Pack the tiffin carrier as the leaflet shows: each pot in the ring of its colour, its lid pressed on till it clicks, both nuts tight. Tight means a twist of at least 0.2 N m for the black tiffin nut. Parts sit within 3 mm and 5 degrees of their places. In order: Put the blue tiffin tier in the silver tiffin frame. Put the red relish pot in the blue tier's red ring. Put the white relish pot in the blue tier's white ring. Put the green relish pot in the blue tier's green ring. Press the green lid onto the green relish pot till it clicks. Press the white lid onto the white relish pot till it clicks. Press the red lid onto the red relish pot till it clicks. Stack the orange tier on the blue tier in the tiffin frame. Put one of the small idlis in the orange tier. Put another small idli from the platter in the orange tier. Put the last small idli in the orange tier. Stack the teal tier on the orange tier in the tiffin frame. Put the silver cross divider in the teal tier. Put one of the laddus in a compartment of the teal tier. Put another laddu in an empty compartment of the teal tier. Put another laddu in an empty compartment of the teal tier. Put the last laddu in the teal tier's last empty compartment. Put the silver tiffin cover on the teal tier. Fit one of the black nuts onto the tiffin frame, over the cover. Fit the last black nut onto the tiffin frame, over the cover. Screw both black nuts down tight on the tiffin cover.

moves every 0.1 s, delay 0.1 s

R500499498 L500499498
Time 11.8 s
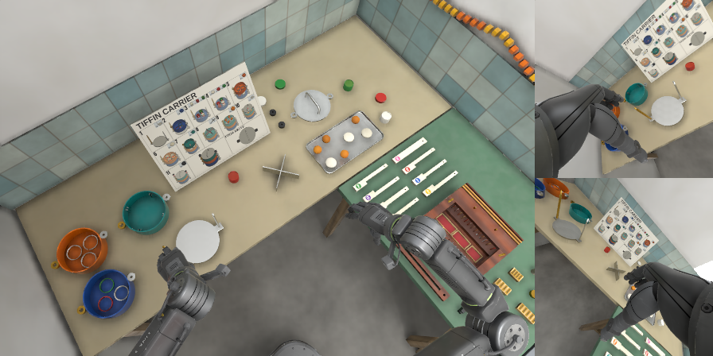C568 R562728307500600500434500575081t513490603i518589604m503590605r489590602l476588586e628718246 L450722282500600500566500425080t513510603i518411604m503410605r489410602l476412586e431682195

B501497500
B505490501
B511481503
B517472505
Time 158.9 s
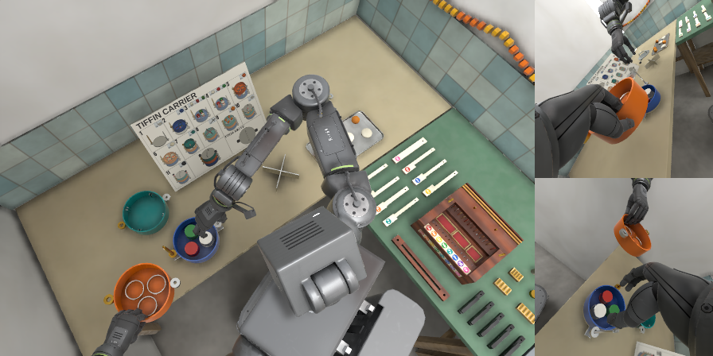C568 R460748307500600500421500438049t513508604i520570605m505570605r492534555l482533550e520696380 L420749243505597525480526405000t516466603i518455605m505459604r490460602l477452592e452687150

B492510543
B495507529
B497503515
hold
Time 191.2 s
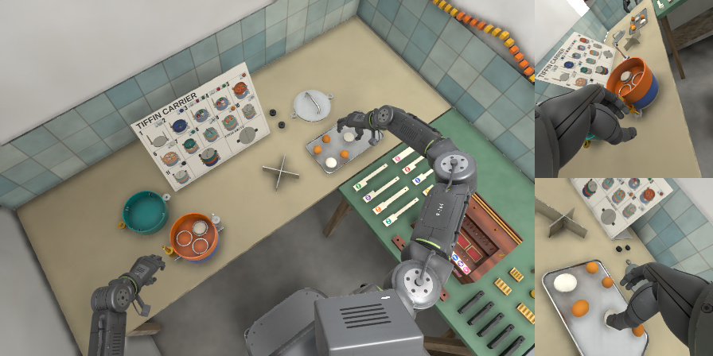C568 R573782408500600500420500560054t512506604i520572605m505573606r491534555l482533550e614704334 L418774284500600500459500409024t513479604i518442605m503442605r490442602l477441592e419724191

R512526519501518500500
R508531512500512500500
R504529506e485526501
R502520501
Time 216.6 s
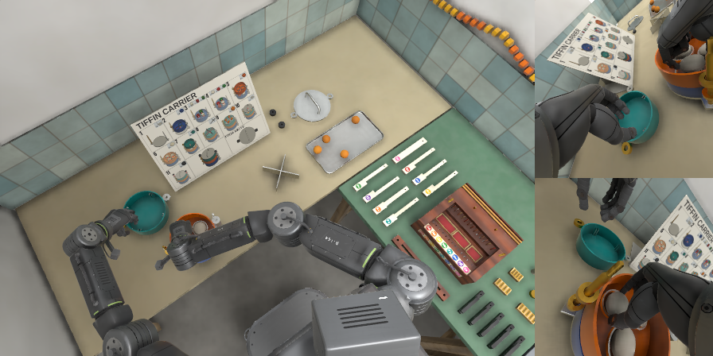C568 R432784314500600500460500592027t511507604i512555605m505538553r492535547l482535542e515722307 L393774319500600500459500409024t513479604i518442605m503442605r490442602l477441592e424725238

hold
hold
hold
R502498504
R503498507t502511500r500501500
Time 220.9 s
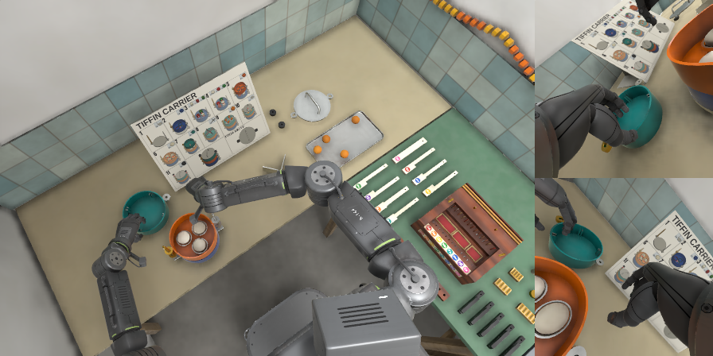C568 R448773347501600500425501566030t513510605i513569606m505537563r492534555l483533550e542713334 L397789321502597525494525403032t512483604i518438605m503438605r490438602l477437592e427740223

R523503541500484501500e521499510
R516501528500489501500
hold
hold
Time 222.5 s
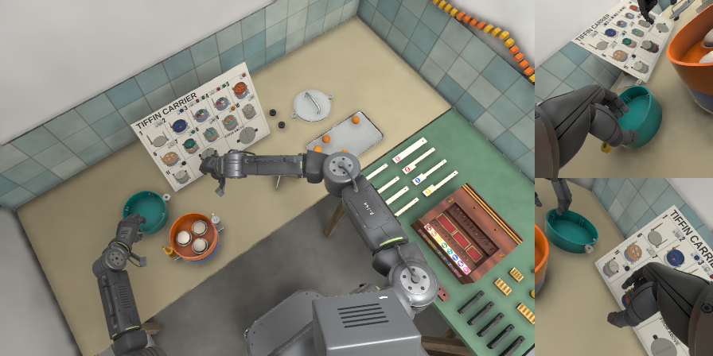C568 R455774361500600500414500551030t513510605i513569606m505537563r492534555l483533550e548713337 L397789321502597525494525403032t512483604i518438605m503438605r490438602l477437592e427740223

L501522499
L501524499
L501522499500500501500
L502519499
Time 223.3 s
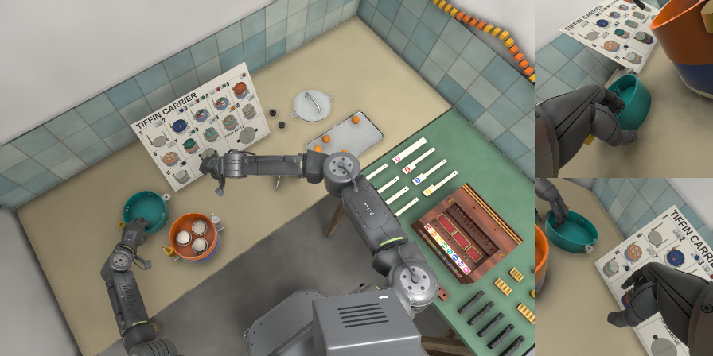C568 R455774361500600500414500551030t513510605i513569606m505537563r492534555l483533550e548713337 L397800321502597526493526404032t512483604i518438605m503438605r490438602l477437592e432744228

hold
Lt500495500i500505500m500505500r500504500l500503500
hold
Li500505500m500505500r500504500l500503500
Lt500496500i500505500m500505500r500504500l500505500
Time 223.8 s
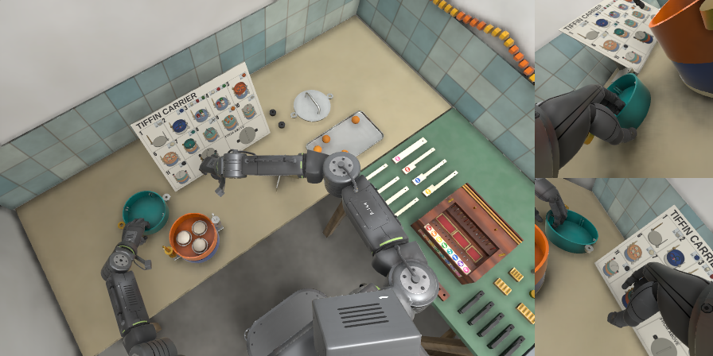C568 R455774361500600500414500551030t513510605i513569606m505537563r492534555l483533550e548713337 L397800321501597526493526404023t513478604i518443605m503443605r490442602l477440592e432744228

Lt500496500i500505500m500505500r500504500
Lt500496500i500505500m500505500r500504500l500506499
Lt500496500i500506500m500505500r500504500l500506500
Lt500496500i500506500m500505500r500504500l500506500
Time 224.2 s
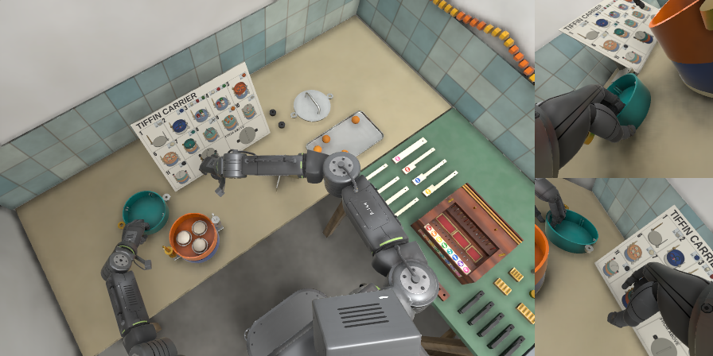C568 R455774361500600500414500551030t513510605i513569606m505537563r492534555l483533550e548713337 L397800321501597526493526404012t513474604i518449606m503449605r490447602l476447592e432744228

Lt500496500i500506500m500505500r500504500l500505500
Lt500496500i500506500m500505500r500499500l501506500
Lt500501500i500505500m500506500r500499500l501506500
Lt500493498i500504498m500502499r500501500l500506500
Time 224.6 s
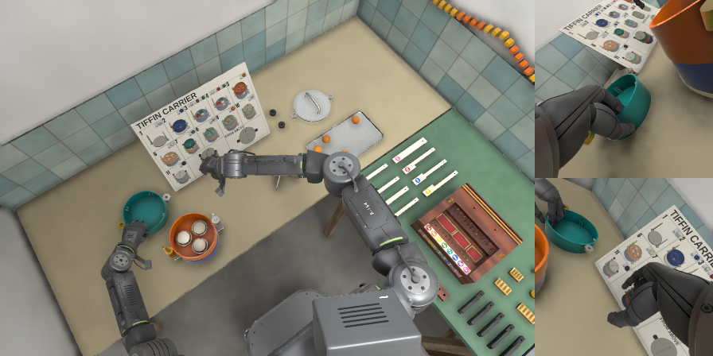C568 R455774361500600500414500551030t513510605i513569606m505537563r492534555l483533550e548713337 L397800321501597526493526404004t513472605i518456606m503455606r490447602l477453592e432744228

Lt502480492i499509495m501503497r500502499l500502499
Lt504469484i498514492m501505496r500504499l501503499
Lt504469483i498516491m501506496r500504499
Lt501478490i498515493m500503498r500503499
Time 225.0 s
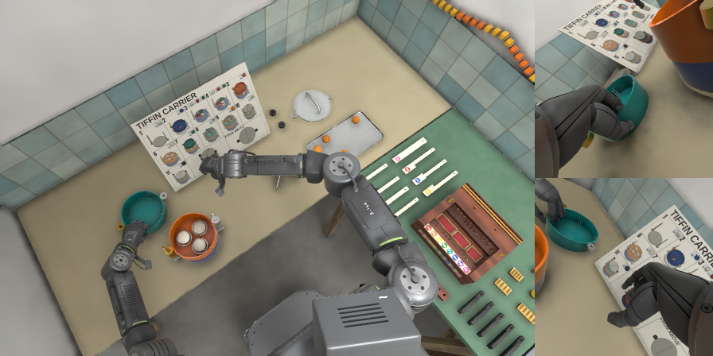C568 R455774361500600500414500551030t513510605i513569606m505537563r492534555l483533550e548713337 L397801321501597526493526404000t515468603i519456605m504458603r490449602l477455592e432744228

Lt500478490r500503499
Lt501475487i498518491m500504498r500504499
Lt500481492i500515494m500503499r500502499
Li500515493r501502499
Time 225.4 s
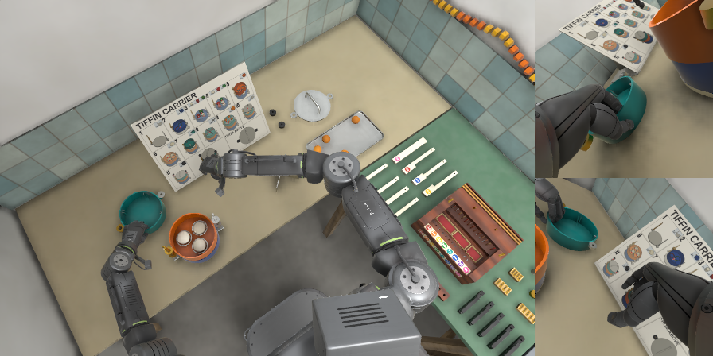C568 R455774361500600500414500551030t513510605i513569606m505537563r492534555l483533550e548713337 L397801321501597526493526404000t514468603i517455606m504458603r489450602l477456592e432744228

Ll500495500
hold
Lt500480491l500494500
Ll500500499
Ll500502499
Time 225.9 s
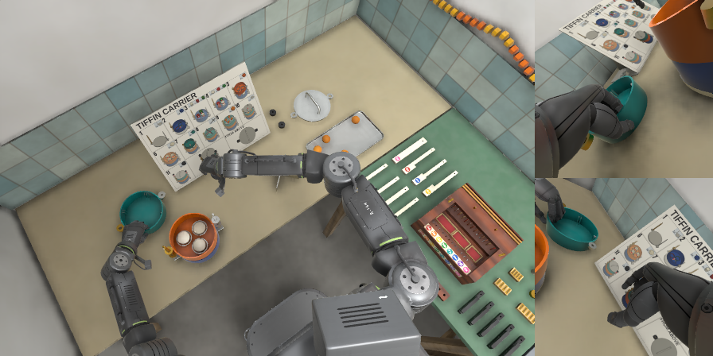C568 R455774361500600500414500551030t513510605i513569606m505537563r492534555l483533550e548713337 L397800321501597526494526404000t514468604i517456605m504458604r490450601l477452591e432744228

Lr500503500l500503499
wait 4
L501493499
L501486499
L501472499e489489491
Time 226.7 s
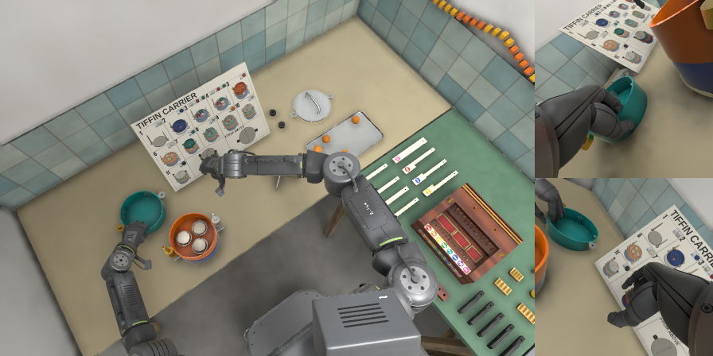C568 R455774361500600500414500551030t513510605i513569606m505537563r492534555l483533550e548713337 L397800321501597526494526404000t514468604i517456605m504458604r490450602l477454591e431744227

L502459499
L502444499
L503434498
L507429496
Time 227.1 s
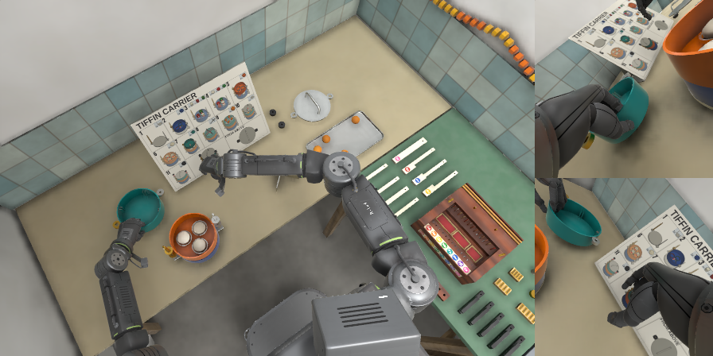C568 R455774361500600500414500551030t513510605i513569606m505537563r492534555l483533550e548713337 L397787321501597526494526404000t514468604i517456605m504458604r490450603l477453591e425738221

L513429493501501500500
L523433488501502500500
L533440482501503500500
L545451476500504500500e489482468
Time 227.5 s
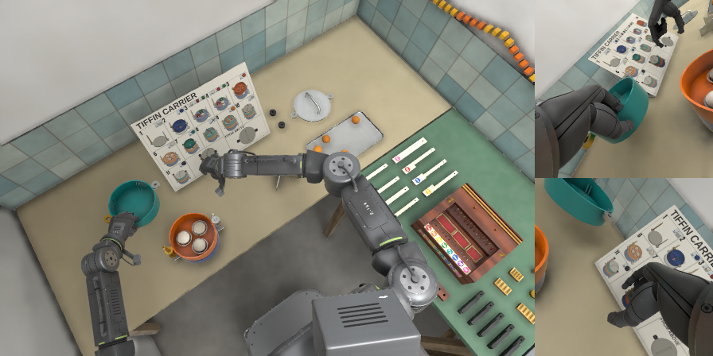C568 R455774361500600500414500551030t513510605i513569606m505537563r492534555l483533550e548713337 L401765319501597526493526404000t514468604i517456605m504458604r490450603l477453591e420731213

L554463471500505499500e492485466
L560478468500506499500e496489465
L563488466501506499500e499493465
L564497466501506499500e501495467
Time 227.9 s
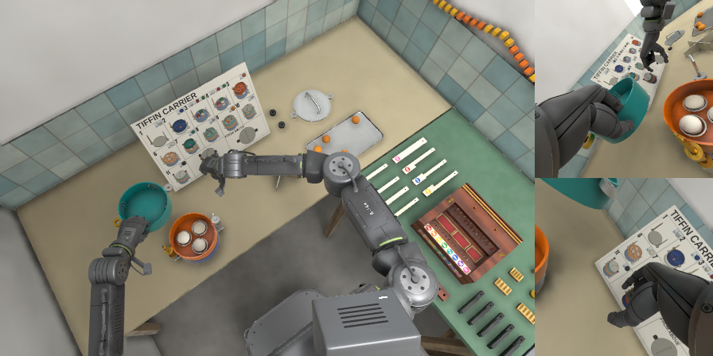C568 R455774361500600500414500551030t513510605i513569606m505537563r492534555l483533550e548713337 L418754310502597526488526404000t514468604i517456605m504458604r490450603l477453591e418727201

L563503466500506499500
L556510470500506499500
L547517475500505499500
L532523484
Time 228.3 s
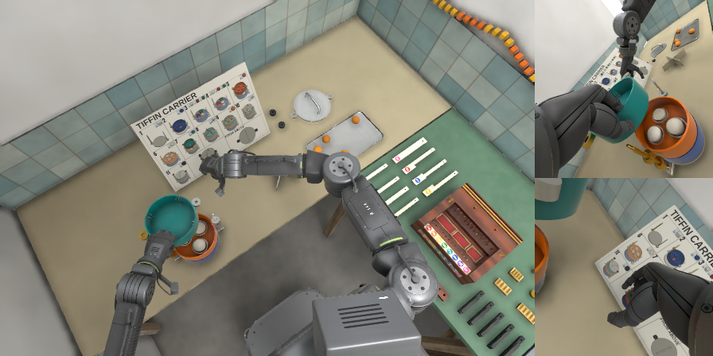C568 R455774361500600500414500551030t513510605i513569606m505537563r492534555l483533550e548713337 L437755300504597526482526405000t514468604i517456605m504458604r490450603l477453591e419726192

L518524491
L508518496
hold
hold
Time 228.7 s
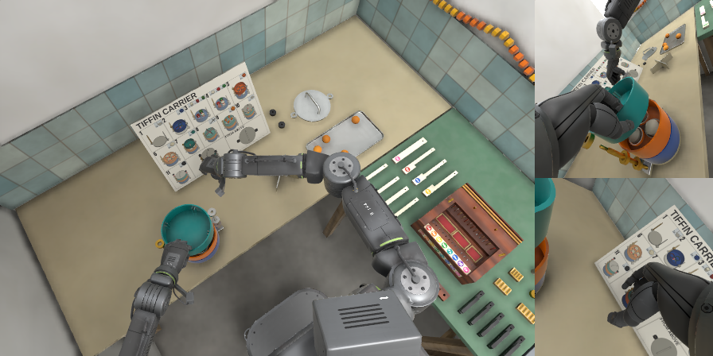C568 R455774361500600500414500551030t513510605i513569606m505537563r492534555l483533550e548713337 L443763297505597526481526405000t514468604i517456605m504458604r490450603l477453591e421728190

hold
hold
L502498500503500501500
L502498500505500501500
L502498499506499501500
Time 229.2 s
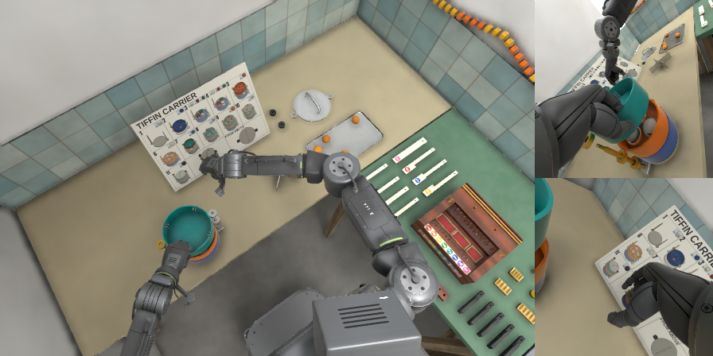C568 R455774361500600500414500551030t513510605i513569606m505537563r492534555l483533550e548713337 L443763297505596527481527406000t514468604i517456605m504458604r490450603l477453591e421728190

L502499499506498501500
L502499499505498502500
L502500500504499501500
L502501500
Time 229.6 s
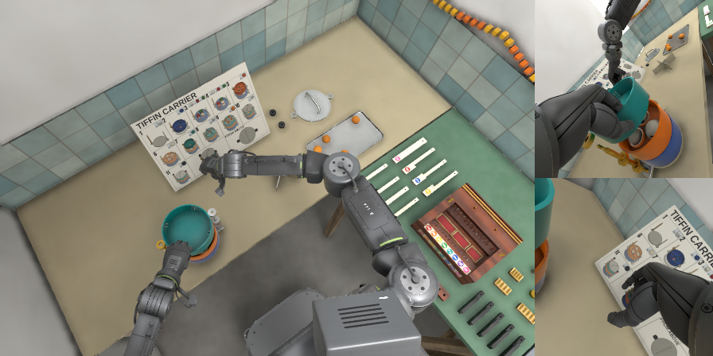C568 R455774361500600500414500551030t513510605i513569606m505537563r492534555l483533550e548713337 L443763297503595532482532407000t514468604i517456605m504458604r490450603l477453591e422729188

L501502500
hold
hold
L502499499
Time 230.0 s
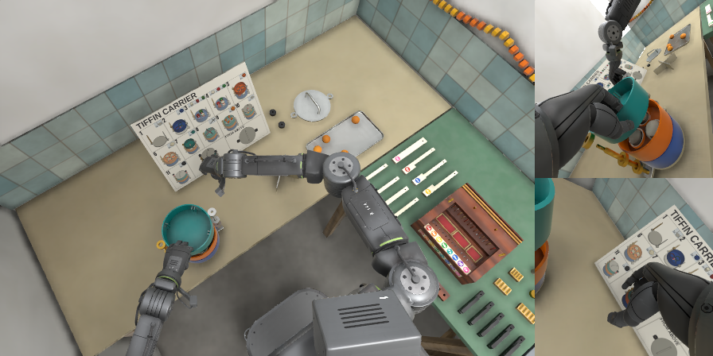C568 R455774361500600500414500551030t513510605i513569606m505537563r492534555l483533550e548713337 L443764297503594533482533408000t514468604i517456605m504458604r490450603l477453591e422729188

hold
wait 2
L501501499
L501503499
L501505499
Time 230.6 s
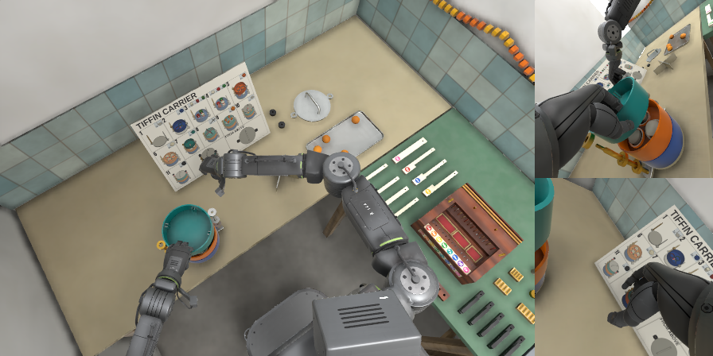C568 R455774361500600500414500551030t513510605i513569606m505537563r492534555l483533550e548713337 L443764297503594533482533408000t514468604i517456605m504458604r490450603l477453591e422729188

L501506499500499501500
L501507500
L502507500
L502507500
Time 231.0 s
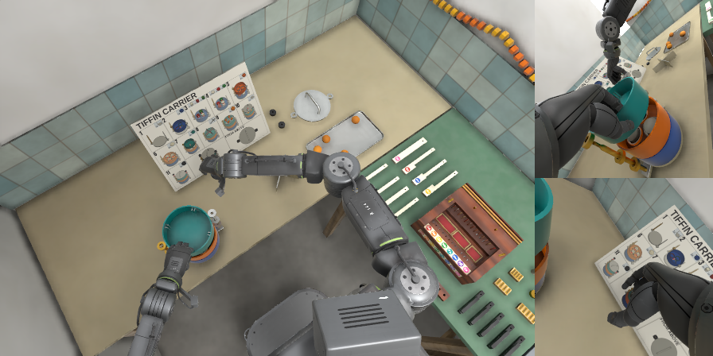C568 R455774361500600500414500551030t513510605i513569606m505537563r492534555l483533550e548713337 L443767297502594533482533407000t514468604i517456605m504458604r490450603l477453591e422730188

L502506499
hold
hold
hold
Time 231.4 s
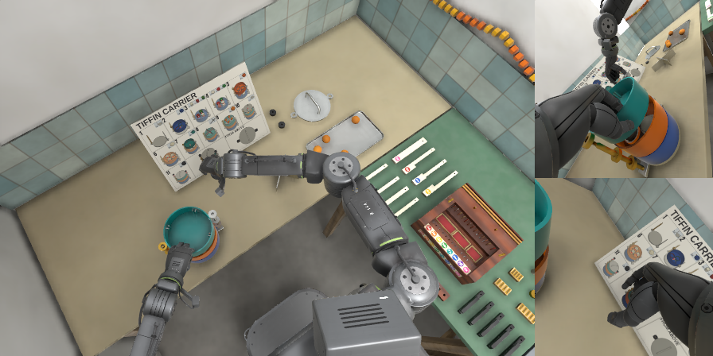C568 R455774361500600500414500551030t513510605i513569606m505537563r492534555l483533550e548713337 L443769297502594533482533407000t514468604i517456605m504458604r490450603l477453591e423731188

hold
L501505500
L501510500
L501514499
L501514499
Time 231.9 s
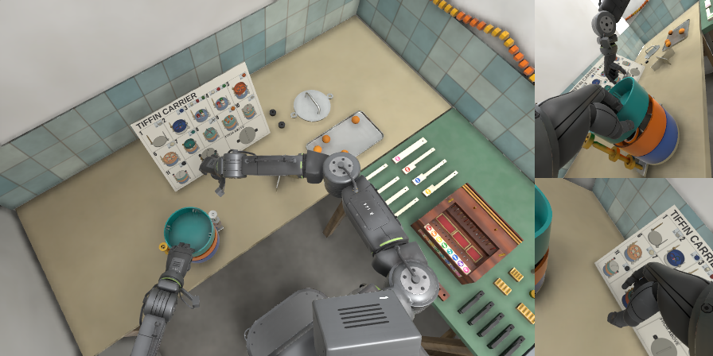C568 R455774361500600500414500551030t513510605i513569606m505537563r492534555l483533550e548713337 L443772297502594533482533407000t514468604i517456605m504458604r490450603l477453591e423732188

L501512499
L502509500
hold
hold
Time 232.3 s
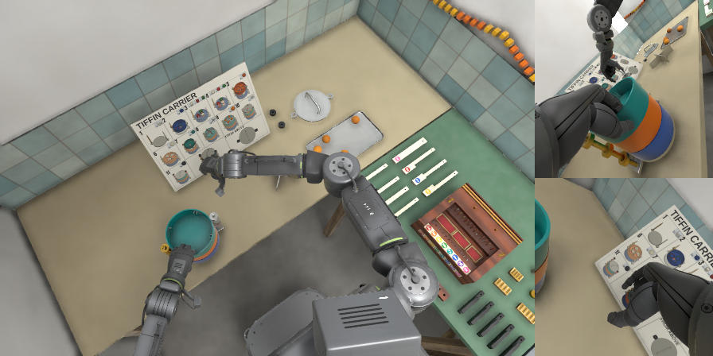C568 R455774361500600500414500551030t513510605i513569606m505537563r492534555l483533550e548713337 L443775297502594533482533407000t514468604i517456605m504458604r490450603l477453591e424734188

hold
Rt500502500i500498500 L501501499t500485494i499511495m500502499r500502499
Rt500505500i500495500 Lt500495499i500504499m500501500r500501500
Lt500501500i501500500m500499500r500499500l500499500
Rt500505500i500495500 Lt500501500i501499500m500499500r500499500l500498500
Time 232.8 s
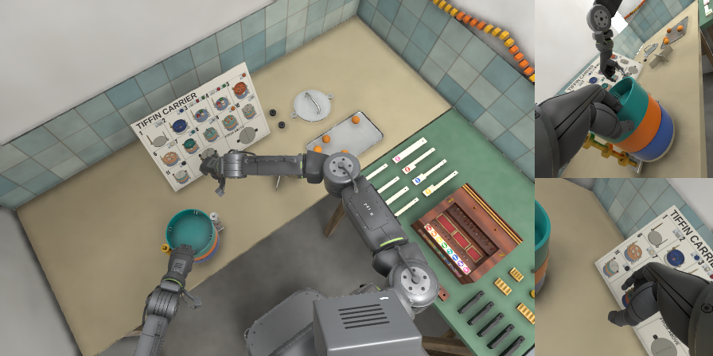C568 R455774361500600500414500551025t513514605i513565606m505537563r492534555l483533550e548713337 L443775297502594533482533407001t514469604i517454606m504457604r490449603l477453591e424734188

Rt500504500i500495500 Lt500502500i500499500m500498500r500498500l500498500
Rt500504500 Lt500502500i500498500m500497500r500498500l500497500
Rt500504499i500494499m500500499 Lt499506500i500492500m500493500r500495500l500494500
Rt500501500i500499500m500500499 Lt499510500i500489499m500488501r500492499l500492501
